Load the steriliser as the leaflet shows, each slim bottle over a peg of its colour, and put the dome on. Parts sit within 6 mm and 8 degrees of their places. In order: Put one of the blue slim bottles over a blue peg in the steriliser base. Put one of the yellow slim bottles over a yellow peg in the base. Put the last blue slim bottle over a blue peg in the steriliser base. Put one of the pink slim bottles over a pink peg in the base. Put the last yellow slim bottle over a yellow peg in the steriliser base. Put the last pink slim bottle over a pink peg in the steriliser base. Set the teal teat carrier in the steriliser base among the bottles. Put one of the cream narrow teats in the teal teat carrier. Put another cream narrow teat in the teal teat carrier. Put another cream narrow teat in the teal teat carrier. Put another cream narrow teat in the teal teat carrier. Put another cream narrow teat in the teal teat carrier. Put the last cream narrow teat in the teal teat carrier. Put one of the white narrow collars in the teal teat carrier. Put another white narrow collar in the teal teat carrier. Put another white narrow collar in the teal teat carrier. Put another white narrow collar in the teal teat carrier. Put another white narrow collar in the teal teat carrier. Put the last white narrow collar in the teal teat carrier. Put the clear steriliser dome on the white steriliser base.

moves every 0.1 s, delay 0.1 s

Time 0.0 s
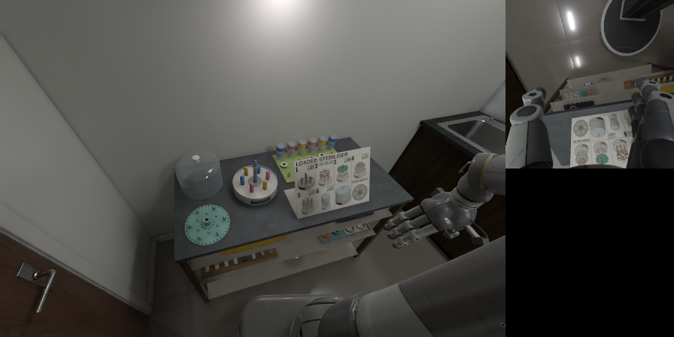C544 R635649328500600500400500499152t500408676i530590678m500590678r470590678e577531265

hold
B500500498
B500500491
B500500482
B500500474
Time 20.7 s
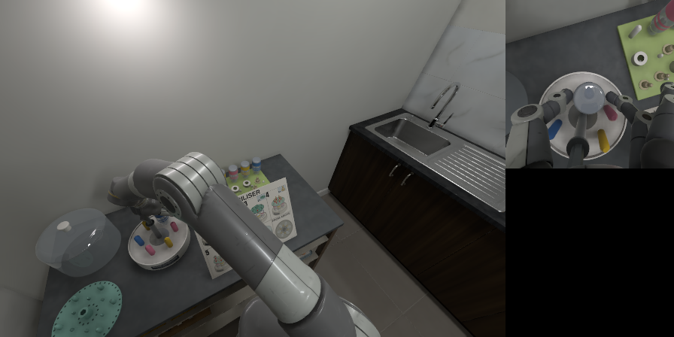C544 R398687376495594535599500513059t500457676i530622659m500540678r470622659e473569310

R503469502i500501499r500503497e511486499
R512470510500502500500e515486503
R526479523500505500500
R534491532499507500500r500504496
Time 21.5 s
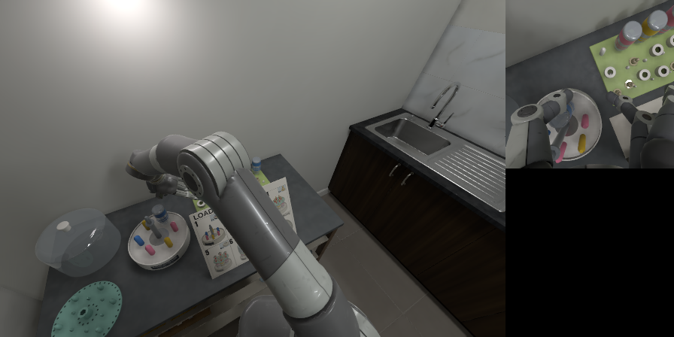C544 R416674392499594535600500501060t500457676i530624657m500540678r470622659e485561315

R538505535500507499500
R538505535500507500500r500504496
R538505535500507500500
R538506535500507500500r500503497e515508519
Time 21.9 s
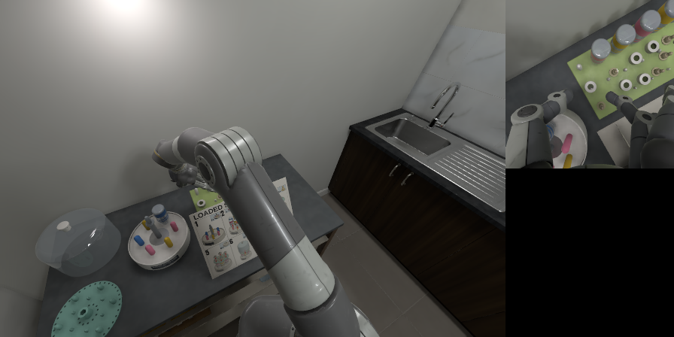C544 R434676408504594535599500489060t500457676i530624657m500540678r470621660e490562321

R538506534500507500500e516508519
R538505535501507500500e514510517
R538504535501507500500
R538504534500508500500r500503497
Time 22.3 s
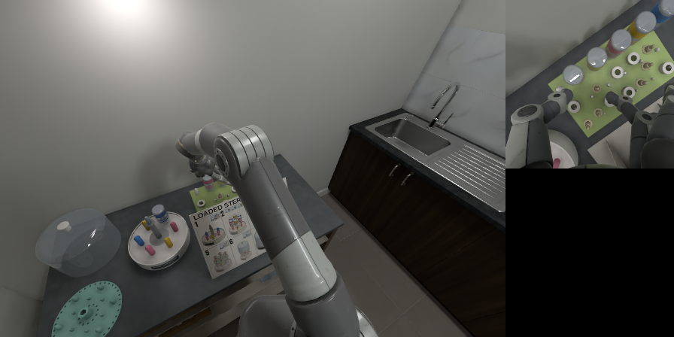C544 R451679423508594534598500478060t500457676i530624657m500540678r470621661e496567330

R538505534500508500500
R537506535500507500500
R538505535500507500500r500503497
R538506534501507500500
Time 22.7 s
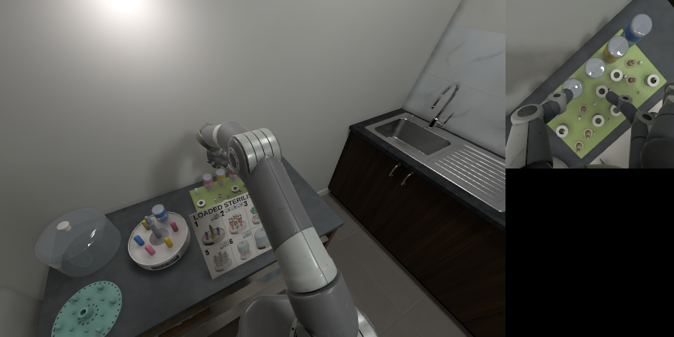C544 R468681439512594532594500467060t500457676i530624657m500540678r470619662e502574338

R537507534501507500500r500503497
R532508530500506500500r500503497
R525508523500505500500r500503497
R517506515501503500500
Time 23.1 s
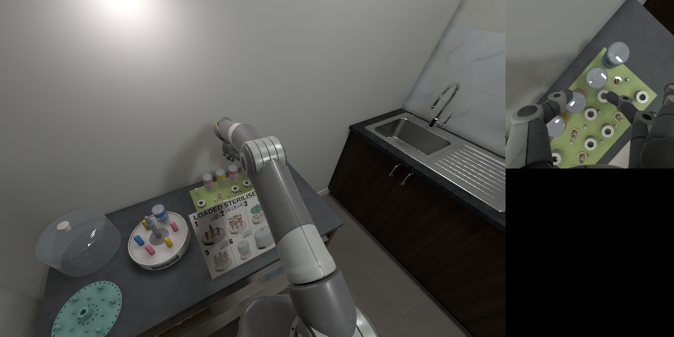C544 R484684454515594531590500457060t500457676i530624657m500540678r470617663e507586346

R510503509501502500500
R505501505
R502501503
R501500501r500506495
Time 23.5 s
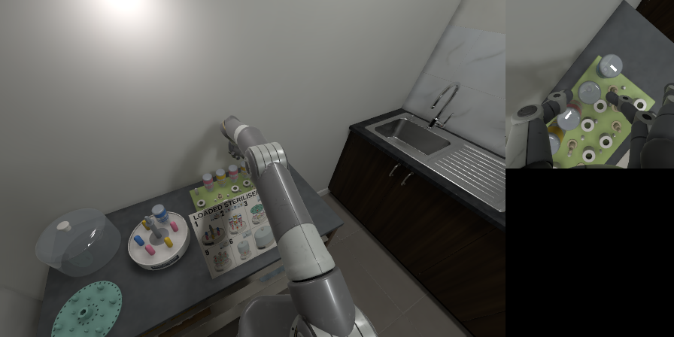C544 R490686458516594530589500454060t500457676i530624657m500540678r470616665e509591348

hold
hold
R500500500r500505496
Rr500505496
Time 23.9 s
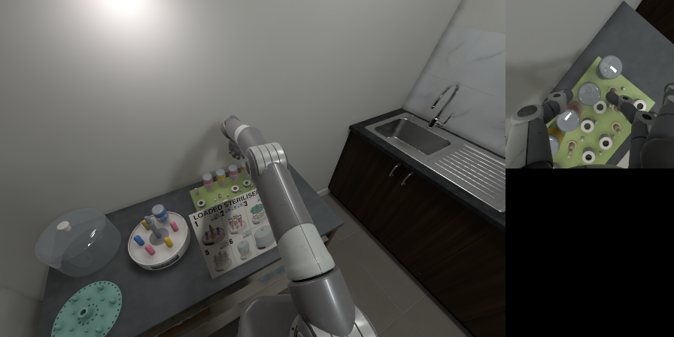C544 R490686459516594531589500454060t500457676i530624657m500540678r470618663e509592348

R500506500t500498500m500502500r500505496
R500516499r500504496
R500524499
R500524500
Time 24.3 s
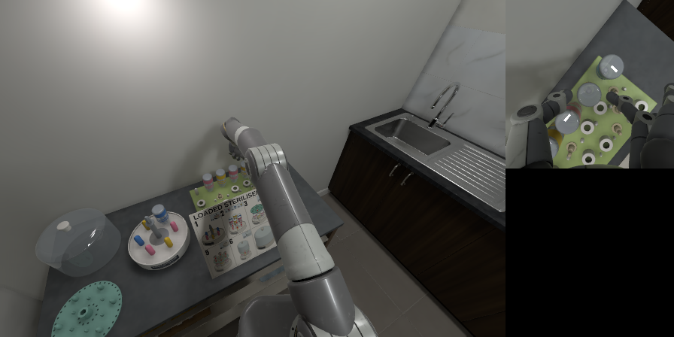C544 R490690459516594531589500454061t500456676i530624657m500541678r470623659e509593349

R500518500
R500511500
R500505500
R500503499
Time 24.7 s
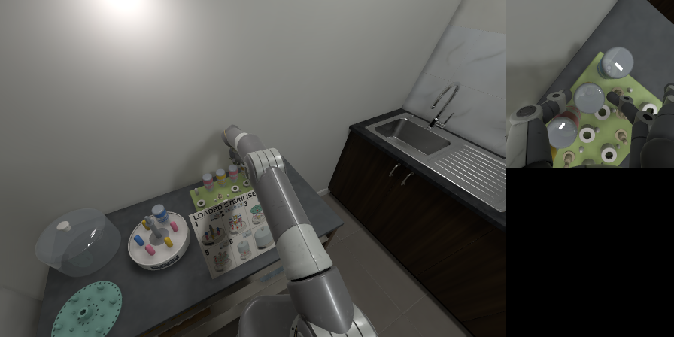C544 R490698459516594531589500454063t500456676i530624657m500542678r470624657e509598350

hold
hold
hold
Rt500508500m500491500
Rt500512500m500488500
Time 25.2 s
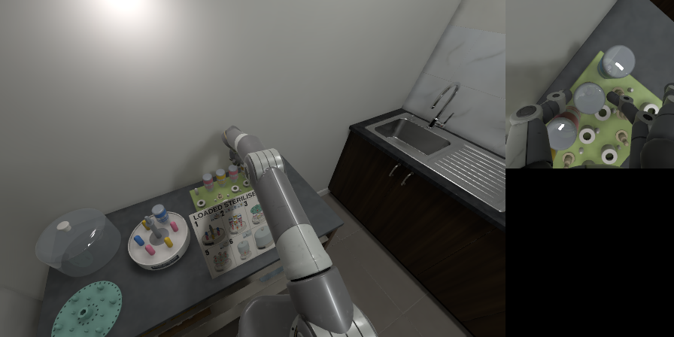C544 R490699458516594531589500454063t500456676i530624657m500542678r470624657e509598350

Rt500504500m500497500
Rt500505499i500498502m500494499r500498502
Rt500507498i500493506m500489497r500494505
Rt500510498m500484496r500493506
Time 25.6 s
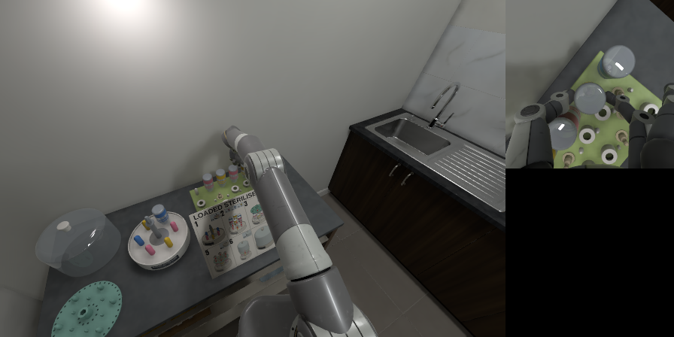C544 R490699458516594531589500454048t500463676i530624658m500534678r470624658e509598350

R500496500i500492506r500492506
R500488500t500511498i500492506m500486497r500492506
R500475500i500492506r500492506e505486498
R500461500i500492505r500492505
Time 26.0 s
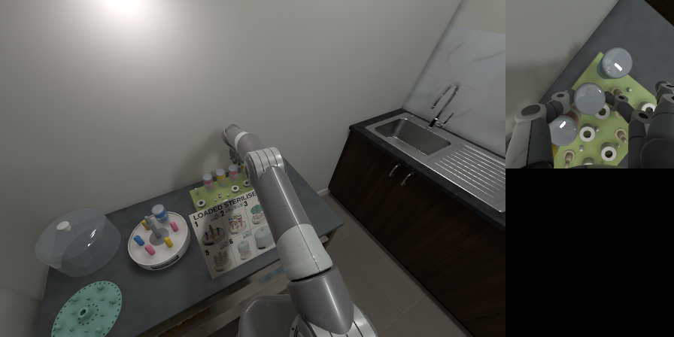C544 R490695458516594531589500454045t500464676i530614665m500532678r470614665e509597350

R501453499i500492505m500485496r500492505
R499449498i500492505r500492505
R491454492500496500500i500492505r500492505
R480464482500489500500i500492505r500492505
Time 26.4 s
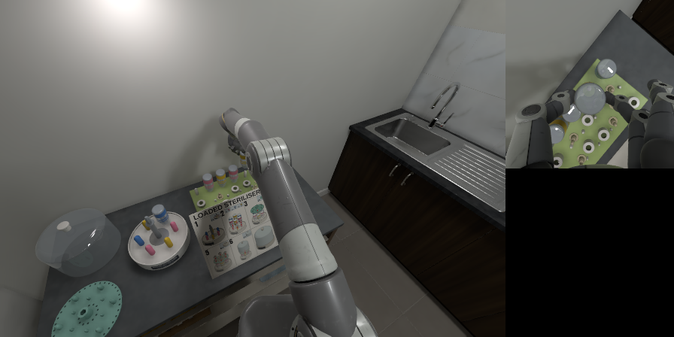C544 R489674458516594531589500455045t500465676i530605672m500533678r470605671e510586347

R471476474499485500500i500494503r500493504
R466485471499483500500
R465492471500482500500
R466493470500482500500i500498500r500499500
